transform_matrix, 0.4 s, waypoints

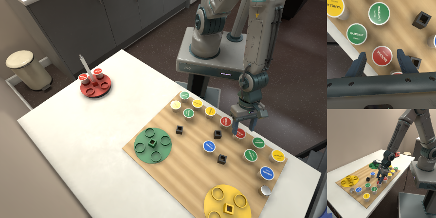R 477 218 88, 33 17 -93, 46 -89 0, 63. Base. Camera 862 5 743, -52 -16 -84, -26 97 -3
matrix: 0.822 0.464 0.329 0.477 0.430 -0.886 0.174 0.218 0.373 -0.002 -0.928 0.088; gripper: 0.063
base: 0.000 0.000 0.000

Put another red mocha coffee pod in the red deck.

matrix: 0.821 0.466 0.329 0.477 0.432 -0.885 0.176 0.218 0.373 -0.002 -0.928 0.068
